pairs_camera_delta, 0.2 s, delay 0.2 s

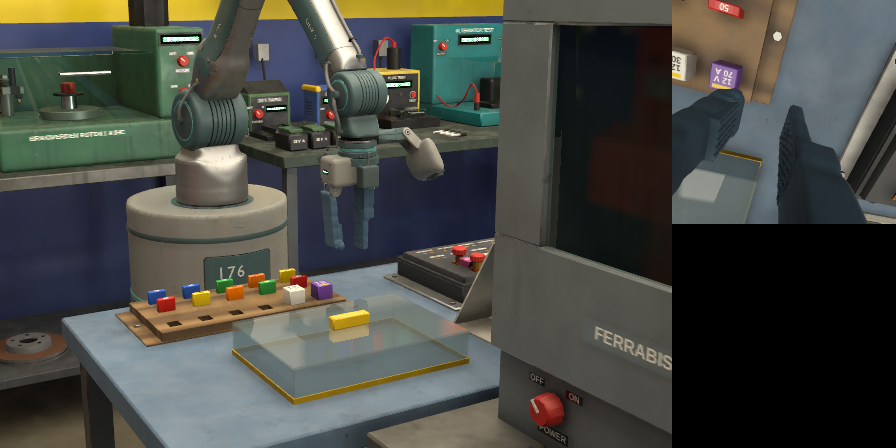R 37 29 1548, 1 97 25, 88 -13 46, 33. Base. Camera 499, 0 -97 -24

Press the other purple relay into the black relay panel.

position x=-46 y=+43 z=-12 rotation rx=-0.3 ry=-0.1 rz=+0.6 | base forward=+0 left=+0 turn_left=+0.0
